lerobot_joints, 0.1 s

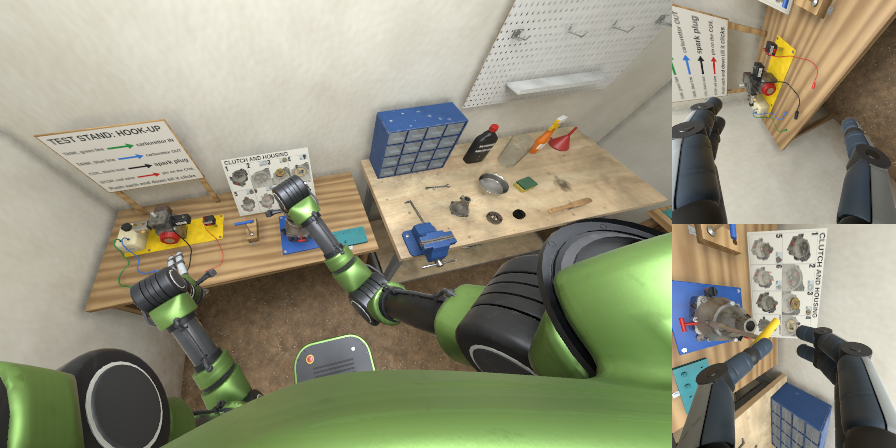R joints -31 19 101 -4 -107 17, 623 52 1195, 79 17 -59, 58 12 81, 26, tips 0 -22 145, 12 22 147, -12 21 146. L joints 26 -15 134 0 -109 0, 425 385 1148, 69 33 -65, -58 -28 -76, 126, tips 0 75 145, 12 -74 147, -12 -74 147. Torso joints 842. Base. Head -12 58. Camera 99 -13 1834, 52 -11 -85, -21 -98 0
{"right_j1.pos": -30.9, "right_j2.pos": 19.3, "right_j3.pos": 101.3, "right_j4.pos": -4.3, "right_j5.pos": -107.4, "right_j6.pos": 17.2, "right_grip.pos": 21, "right_thumb_x.pos": 0.0, "right_thumb_y.pos": -21.6, "right_thumb_z.pos": 145.1, "right_index_x.pos": 11.5, "right_index_y.pos": 21.6, "right_index_z.pos": 147.0, "right_middle_x.pos": -11.5, "right_middle_y.pos": 21.3, "right_middle_z.pos": 146.4, "left_j1.pos": 25.6, "left_j2.pos": -15.2, "left_j3.pos": 134.3, "left_j4.pos": 0.1, "left_j5.pos": -109.3, "left_j6.pos": 0.0, "left_grip.pos": 100, "left_thumb_x.pos": 0.0, "left_thumb_y.pos": 75.2, "left_thumb_z.pos": 145.4, "left_index_x.pos": 11.5, "left_index_y.pos": -74.1, "left_index_z.pos": 146.5, "left_middle_x.pos": -11.5, "left_middle_y.pos": -74.1, "left_middle_z.pos": 146.5, "t1.pos": 842.4, "forward.pos": 0.0, "left.pos": 0.0, "turn_left.pos": 0.0, "pan.pos": -11.9, "tilt.pos": 58.1}

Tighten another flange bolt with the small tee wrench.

{"right_j1.pos": -19.7, "right_j2.pos": 19.0, "right_j3.pos": 101.6, "right_j4.pos": 6.6, "right_j5.pos": -107.9, "right_j6.pos": -24.0, "right_grip.pos": 20, "right_thumb_x.pos": 0.0, "right_thumb_y.pos": -21.3, "right_thumb_z.pos": 145.0, "right_index_x.pos": 11.5, "right_index_y.pos": 21.7, "right_index_z.pos": 146.9, "right_middle_x.pos": -11.5, "right_middle_y.pos": 21.3, "right_middle_z.pos": 146.3, "left_j1.pos": 25.5, "left_j2.pos": -15.1, "left_j3.pos": 134.2, "left_j4.pos": 0.1, "left_j5.pos": -109.3, "left_j6.pos": 0.1, "left_grip.pos": 100, "left_thumb_x.pos": 0.0, "left_thumb_y.pos": 75.2, "left_thumb_z.pos": 145.4, "left_index_x.pos": 11.5, "left_index_y.pos": -74.1, "left_index_z.pos": 146.5, "left_middle_x.pos": -11.5, "left_middle_y.pos": -74.1, "left_middle_z.pos": 146.5, "t1.pos": 842.4, "forward.pos": 0.0, "left.pos": -0.1, "turn_left.pos": 0.0, "pan.pos": -11.9, "tilt.pos": 58.1}
